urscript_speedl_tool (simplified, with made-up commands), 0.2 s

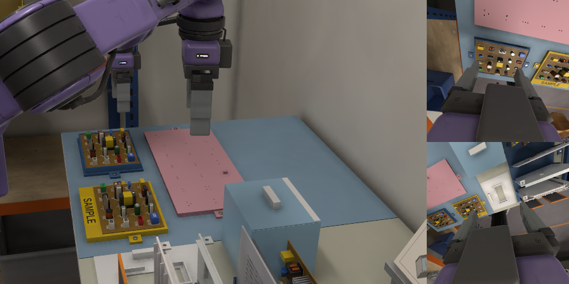R -8 369 861, 0 100 0, 9 0 -100, 94. L -195 546 1336, 0 100 0, 27 0 -96, 80. Base. Camera 1484, 2 44 90, 100 -4 0

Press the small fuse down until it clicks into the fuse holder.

right: speedl(in_tool([0.000, 0.000, 0.000, 0.00, 0.00, 0.00]), a=5)
right: rq_move(0)
left: speedl(in_tool([0.000, 0.000, 0.000, 0.00, 0.00, 0.00]), a=5)
left: rq_move(37)
set_base([0.000, 0.000, 0.00])
